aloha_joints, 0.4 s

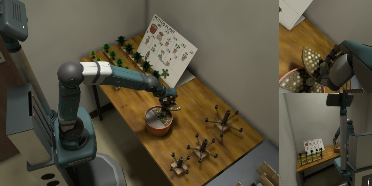R joints -1 6 118 19 -7, 557 23 916, 1 -7 -100, 99 12 0, 7, tips 18 31 107, 19 61 109, 7 45 63. Torso joints 474. Base. Camera 180 -699 1976, 19 61 -77, 96 -30 0
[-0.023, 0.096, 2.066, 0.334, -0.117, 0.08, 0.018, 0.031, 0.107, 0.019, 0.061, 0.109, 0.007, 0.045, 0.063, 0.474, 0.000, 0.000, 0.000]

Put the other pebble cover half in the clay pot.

[0.034, -0.084, 2.292, 0.304, -0.169, 0.00, 0.018, 0.039, 0.103, 0.020, 0.051, 0.103, 0.007, 0.045, 0.063, 0.474, 0.000, 0.000, 0.000]
